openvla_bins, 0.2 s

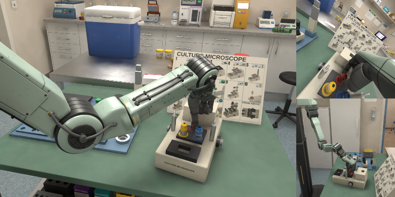R 169 78 832, -2 89 46, 41 -41 82, 6, tips 13 39 149, 27 74 150, 9 54 83, -13 50 75. Camera 561, 3 -89 -45

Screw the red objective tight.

128 128 128 128 128 128 1 130 128 128 126 129 128 128 128 128 128 128 128
